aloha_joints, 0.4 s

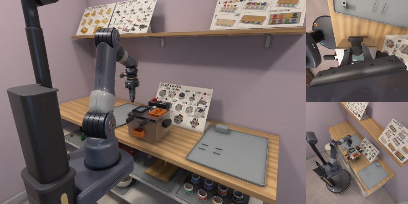R joints -24 27 80 0 73 -86, 476 182 223, 0 0 -100, 94 33 0, 32. Torso joints 505. Base. Camera -376 -580 563, 78 55 -31, 57 -82 0
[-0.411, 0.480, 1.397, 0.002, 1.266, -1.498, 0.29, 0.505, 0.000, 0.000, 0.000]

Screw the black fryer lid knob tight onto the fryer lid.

[-0.234, 0.405, 1.467, 0.004, 1.265, -2.276, 0.00, 0.505, 0.000, 0.000, 0.000]
